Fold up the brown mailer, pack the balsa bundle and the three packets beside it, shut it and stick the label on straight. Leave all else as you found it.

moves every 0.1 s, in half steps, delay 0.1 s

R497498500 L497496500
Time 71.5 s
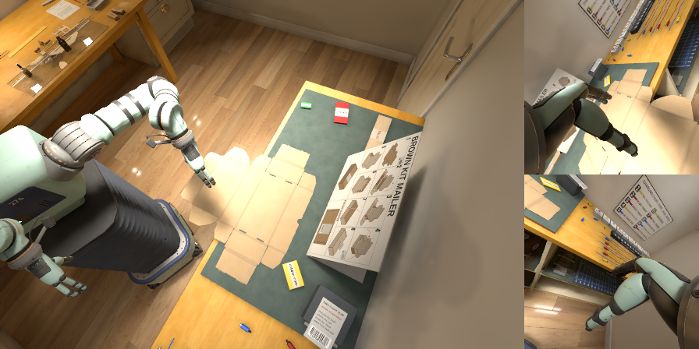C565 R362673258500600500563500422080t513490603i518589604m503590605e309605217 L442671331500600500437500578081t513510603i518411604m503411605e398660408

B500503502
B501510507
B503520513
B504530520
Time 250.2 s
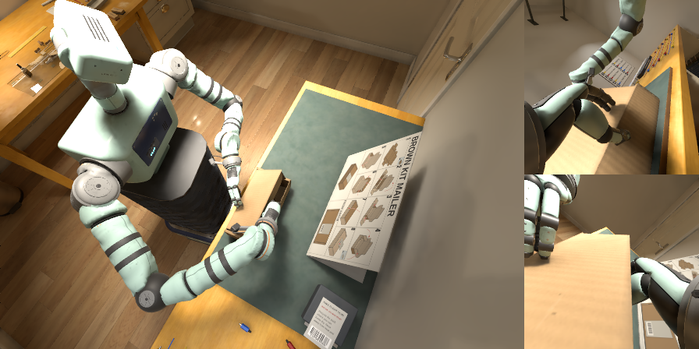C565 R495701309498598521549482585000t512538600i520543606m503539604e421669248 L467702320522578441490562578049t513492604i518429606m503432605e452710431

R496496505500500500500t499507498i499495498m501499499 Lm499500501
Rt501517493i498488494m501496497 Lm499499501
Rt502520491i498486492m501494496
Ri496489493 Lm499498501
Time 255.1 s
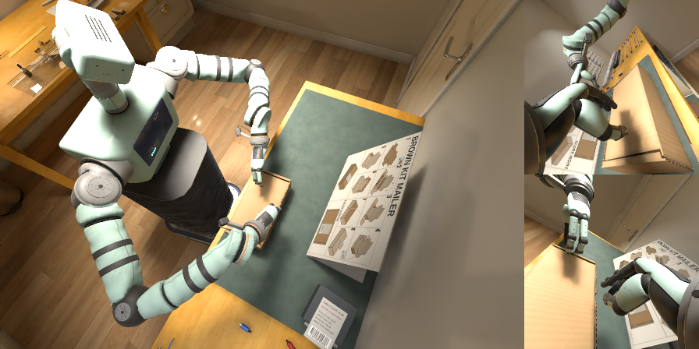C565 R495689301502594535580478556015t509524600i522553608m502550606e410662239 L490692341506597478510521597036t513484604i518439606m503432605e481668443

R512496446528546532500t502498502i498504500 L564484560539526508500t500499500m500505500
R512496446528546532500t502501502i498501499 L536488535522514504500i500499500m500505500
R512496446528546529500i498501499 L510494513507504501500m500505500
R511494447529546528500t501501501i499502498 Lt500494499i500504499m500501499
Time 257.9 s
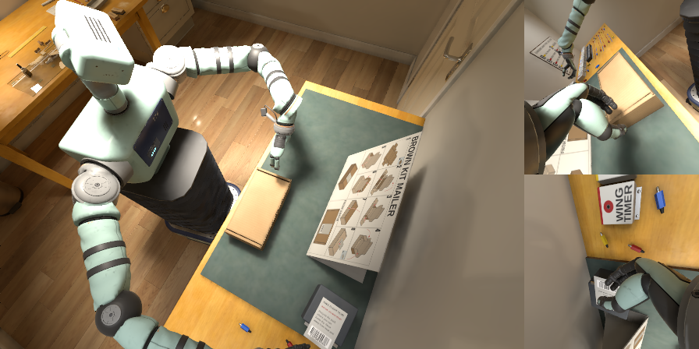C565 R518695213598503521497600499017t513525604i518554605m503556605e412655239 L500690351500600500524500597031t513482604i518439605m504439605e484659441

R499548502t500498500i500501500m500499500
R498526503
R498504503
Rt500498501
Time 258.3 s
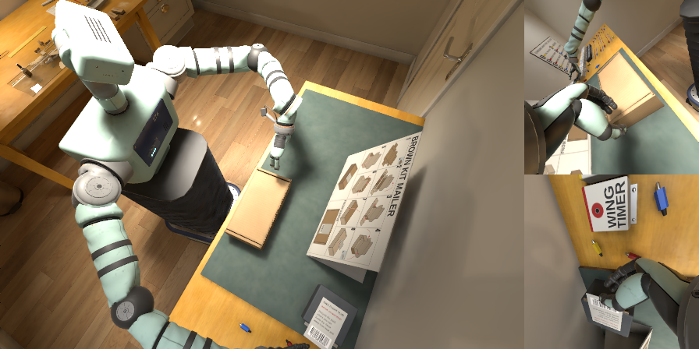C565 R518703212598504520496600500016t513525604i518554605m503554605e413661240 L500690351500600500524500597031t513482604i518439605m504439605e484659441

hold
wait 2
R498494503 L499498502
hold
R495494504
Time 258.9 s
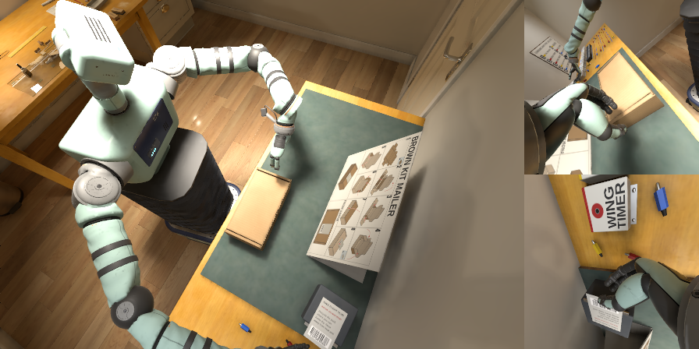C565 R518703212598504520496600500018t513524605i518555605m503555605e413661240 L501690351500600500524500597031t513482604i518439605m504439605e484659441

hold
hold
R506496515t500502500
R515496527i500501500
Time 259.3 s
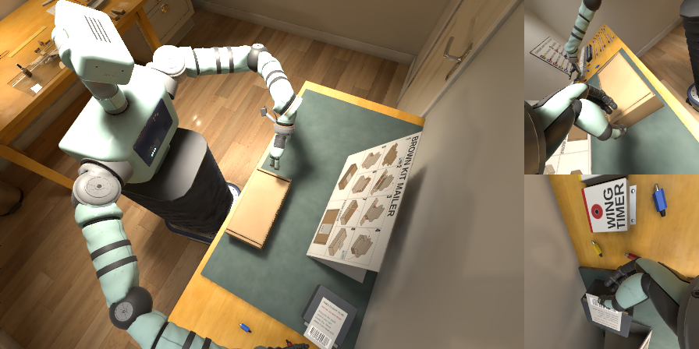C565 R519703213598504520496600500017t513524605i518555605m503555605e413661240 L500690351500600500524500597031t513482604i518439605m504439605e484659441

R516496528t500505499i500499500m500499500 L500498503
R513496525t500502500
R506494518t500504500i500497500m500496500
R501494508t500503500i500496500m500496500
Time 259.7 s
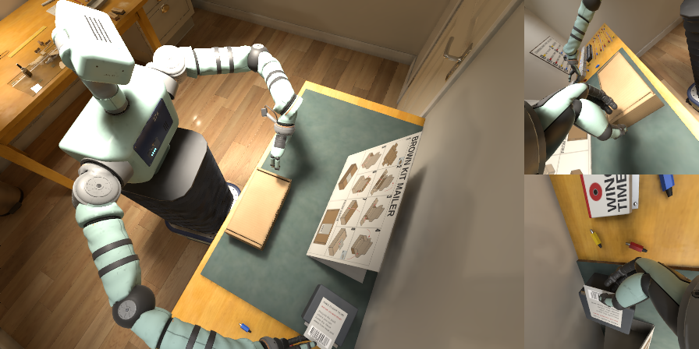C565 R522703218598504520496600500013t513528604i518554605m503553605e414660241 L501690351500600500524500597031t513482604i518439605m504439605e484659440

Rt500504500m500496500
Rt500504500i500496500m500496500
Rt500504500i500496500m500496500
Rt500504500i500496500m500495500
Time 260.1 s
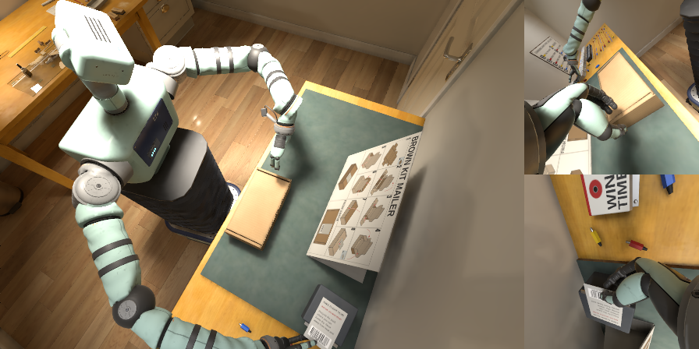C565 R522703218598504520496600500004t513532604i518550605m503549605e414660241 L501690351500600500524500597031t513482604i518439605m504439605e484659440

Rt500504500i500496500m500495500
Ri500496500m500495500
Rt499500500i500496500m500501500
Rt500503499i500499500m500499499
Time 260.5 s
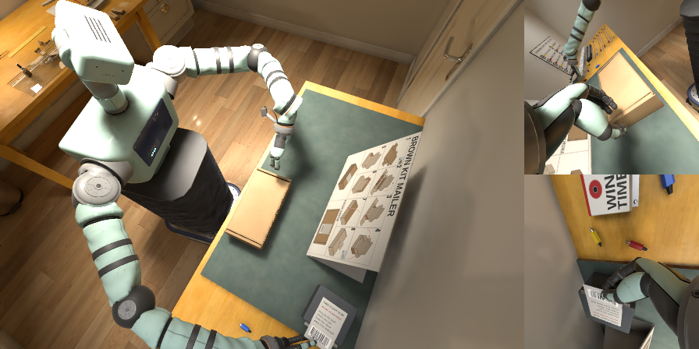C565 R522703218598504520496600500000t513534605i518545605m503545606e414660241 L501690351500600500524500597031t513482604i518439605m504439605e484659440

Rt500506498i500499499m500498499
hold
R498492503i500498499
R496476499m500497499
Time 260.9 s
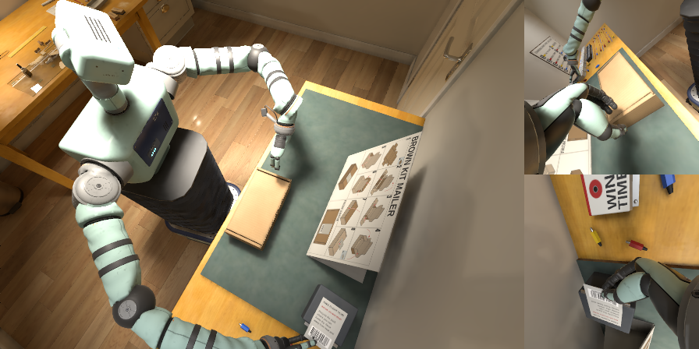C565 R522703218598504520496600500000t513535605i518545605m503545606e414660241 L501690351500600500524500597031t513482604i518439605m504439605e484659440

R495460496
R492452494
R492450497
R492450497
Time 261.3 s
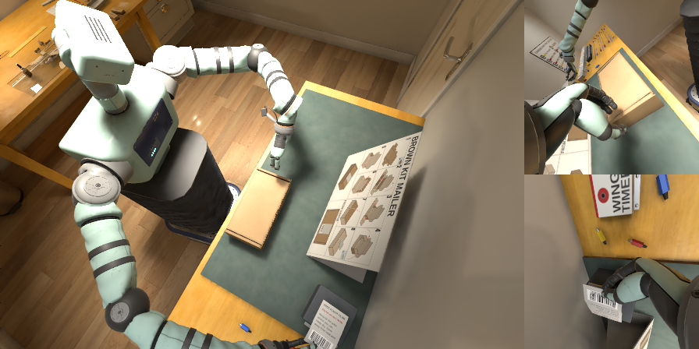C565 R521694216598504520496600499000t513535605i518545605m503544606e412655239 L501690351500600500524500597031t513482604i518439605m504439605e484659440

R492454497
R496470499
hold
hold
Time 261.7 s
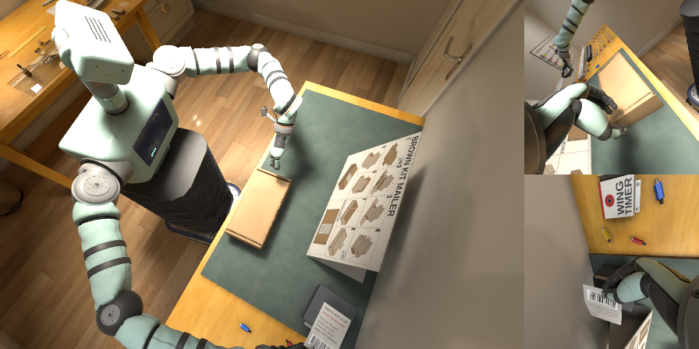C565 R521688215598504520496600500000t513535605i518545605m503544606e411652238 L501690351500600500524500597031t513482604i518439605m504439605e484659440

hold
hold
R478492528498476499500
R457490555496452499500
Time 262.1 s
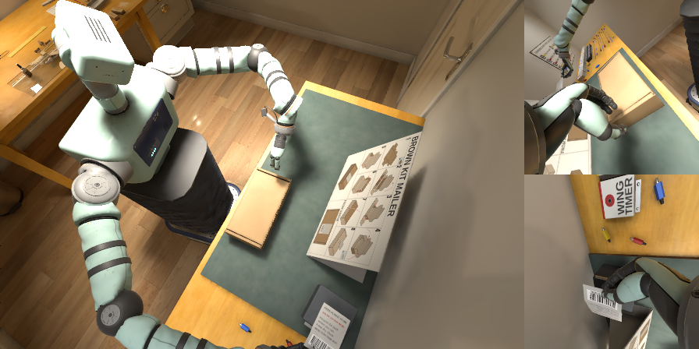C565 R520688216597504522496600499000t513535605i518545605m503544606e411652238 L501690351500600500524500597031t513482604i518439605m504439605e484659440

R451490563494444498500
R452490564495442496500e492530501
R456490567495440496500e502538507
R458492566496440499500e514532511
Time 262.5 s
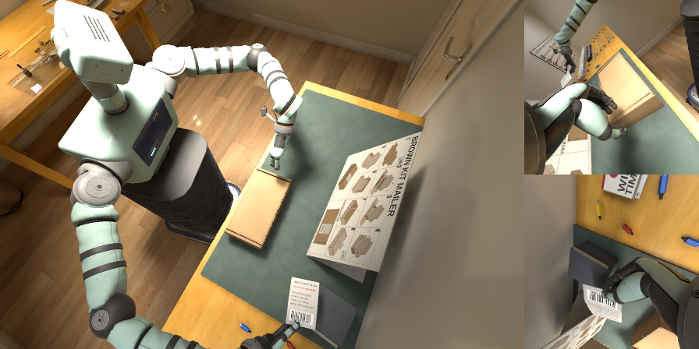C565 R508686233577504564500600494000t513535605i518545605m503544606e405657236 L501690351500600500524500597031t513482604i518439605m504439605e484659440

R466494570496442499500e525524514
R471494573496444499500e529520515
R477494576495452496500e525520514
R481496576495462496500
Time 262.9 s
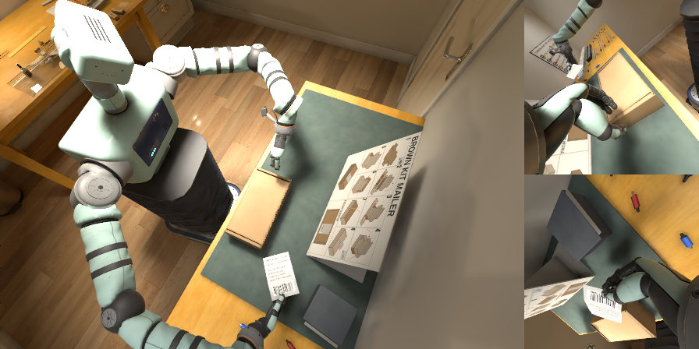C565 R501686249546507589504599491000t513535605i518545605m503544606e409662238 L501690351500600500524500597031t513482604i518439605m504439605e484659440

R486494580495466496500
R489496583496466499500
R494498582496466499500
R499500583495468496500
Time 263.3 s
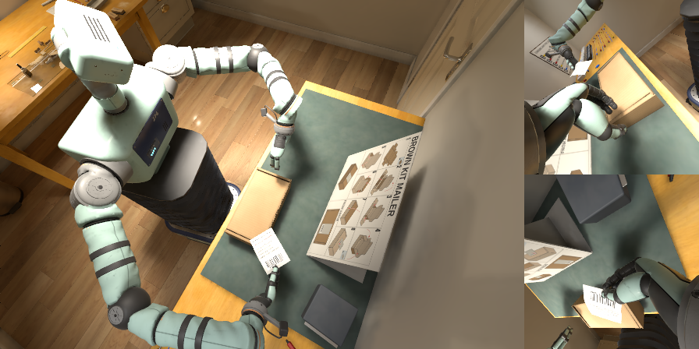C565 R498686267522509597508599489000t513535605i518545605m503544605e412663240 L501690351500600500524500597031t513482604i518439605m504439605e484659440

R499498586495468496500
R498498584496468499500
R498498584494468498500
R498498584495468496500
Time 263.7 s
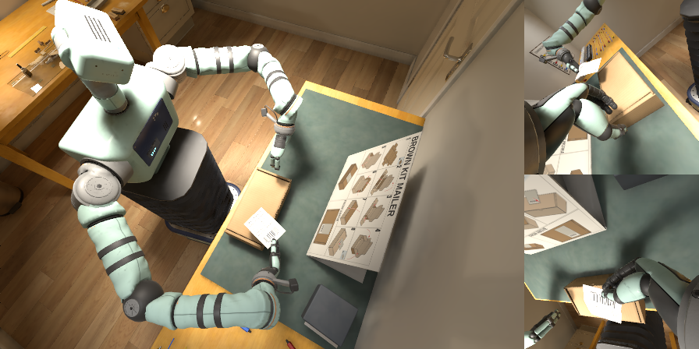C565 R497686285498513599513598487000t513535605i518545605m503544605e420664245 L501690351500600500524500597031t513482604i518439605m504439605e484659440

R499498583497470498500t501504499i499497499
R499498583495470496500 L493498499
R498500580495468496500 L468500485
R499504573495470496500 L442504470
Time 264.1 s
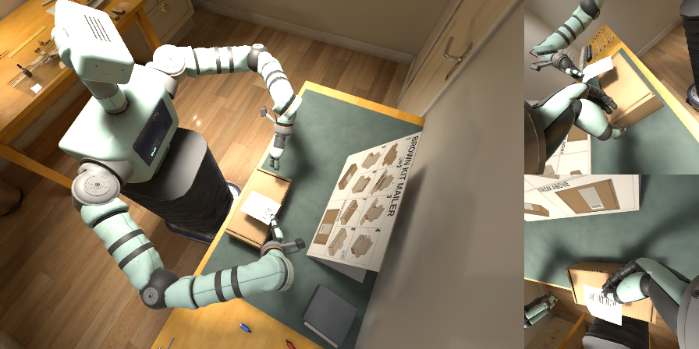C565 R497687303474516595518598488000t513535605i518545605m503544605e429664252 L498690350500600500524500597031t513482604i518439605m504439605e484659440

R497514549493482492500e525516530 L430506463
R496522525493494487500 L433506466
R495514509 L456500478
hold
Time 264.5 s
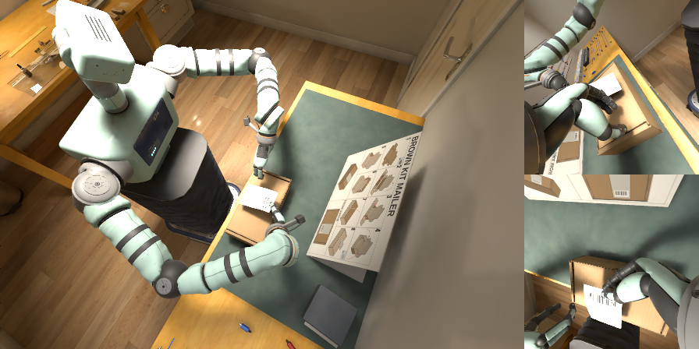C565 R496691310467522592526596486000t513535605i518545605m503544605e432667255 L485692343501600500524500597031t513482604i518439605m504439605e485660436

R499498502
R500498503498500499500
hold
R497496500
